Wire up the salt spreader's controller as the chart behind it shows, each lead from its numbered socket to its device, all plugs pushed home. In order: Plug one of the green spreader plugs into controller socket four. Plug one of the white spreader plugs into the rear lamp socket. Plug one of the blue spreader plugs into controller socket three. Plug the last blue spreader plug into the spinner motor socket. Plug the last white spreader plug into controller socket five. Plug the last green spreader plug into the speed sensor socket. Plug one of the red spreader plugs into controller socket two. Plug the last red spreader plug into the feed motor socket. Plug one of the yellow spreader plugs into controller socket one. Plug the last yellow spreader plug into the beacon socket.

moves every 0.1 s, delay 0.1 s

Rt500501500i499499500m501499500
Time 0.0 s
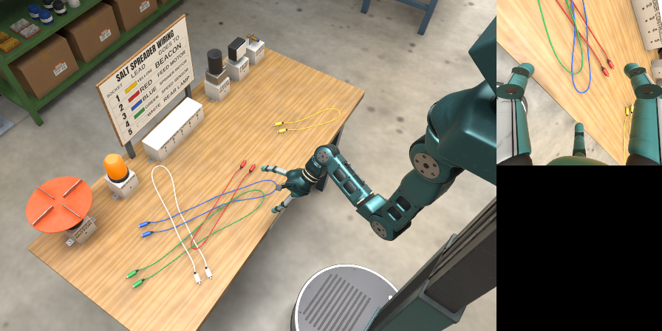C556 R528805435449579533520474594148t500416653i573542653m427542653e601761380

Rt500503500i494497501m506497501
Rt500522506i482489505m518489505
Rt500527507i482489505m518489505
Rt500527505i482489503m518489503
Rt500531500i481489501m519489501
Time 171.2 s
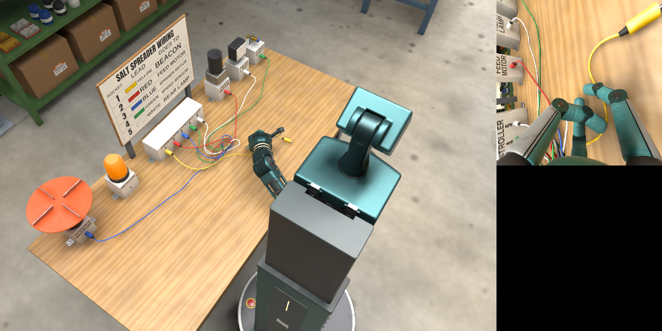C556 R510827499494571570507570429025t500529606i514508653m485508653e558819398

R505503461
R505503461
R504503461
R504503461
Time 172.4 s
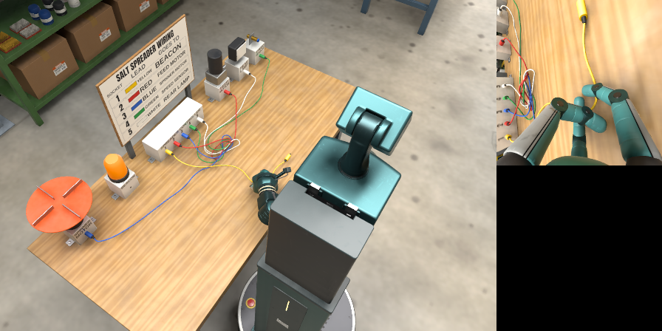C556 R514827458494572570507570429022t500529607i512507651m488507652e578819385

R499478502t500500499
R500474497
R501473494
R501483495
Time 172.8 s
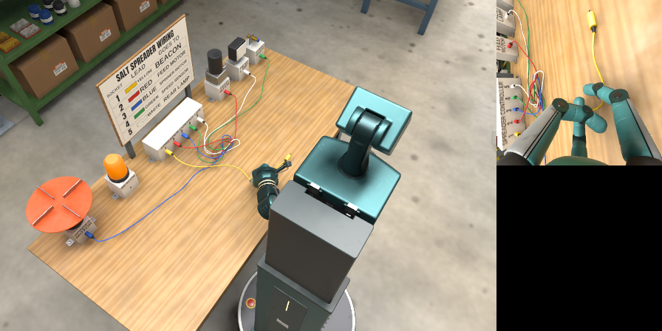C556 R514818459494572569507569428024t500529606i514508652m487508652e574820386

Rt500500501
hold
hold
R502497502500504500500
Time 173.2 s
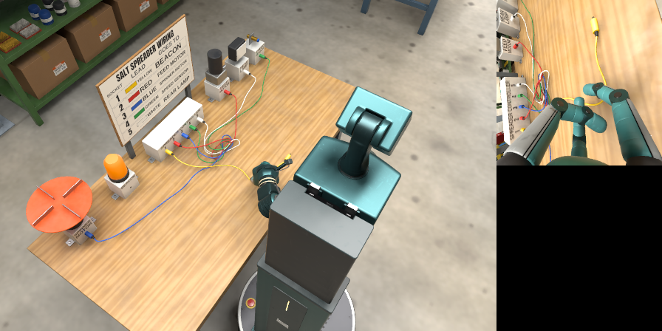C556 R514814457494572569507569428024t500529607i514508652m487508652e572820387

R503493505500508500500
R505493508501512500500
R507495511501515500500
R508496513500517500500
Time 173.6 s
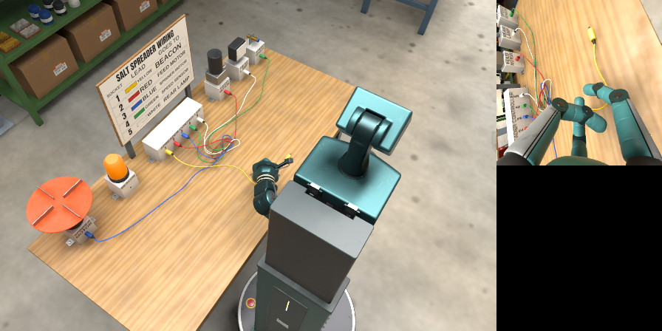C556 R517811461505571570495570429024t500529607i514508652m487508652e564820390

R509497514500519500500
R510499514501519500500
R510501515501519500500
R510503517501517500500
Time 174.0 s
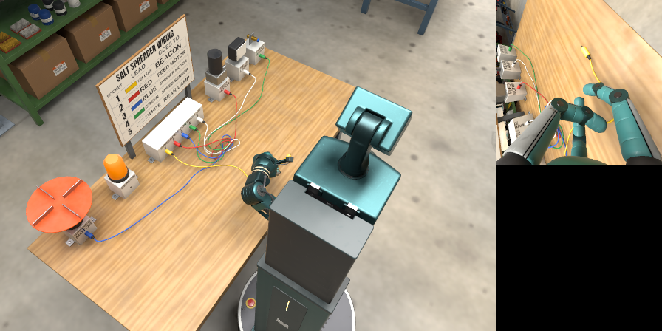C556 R521811466522571567478570433024t500529607i514508652m487508652e556819393

R510506517500516499500
R510509516500512499500
R508510513500508500500
R505507508
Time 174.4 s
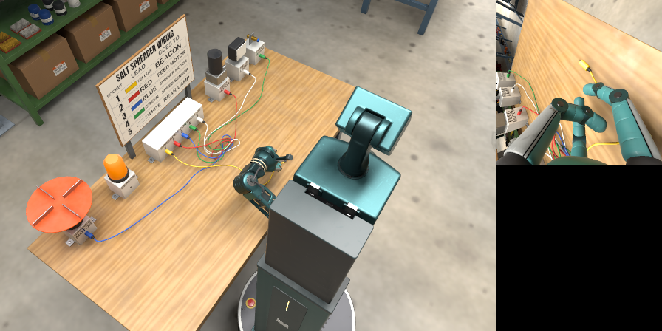C556 R526814473536571561465571439024t500529607i514508652m487508652e549817398

hold
hold
hold
R508505503500501500500
R516511508500502500500
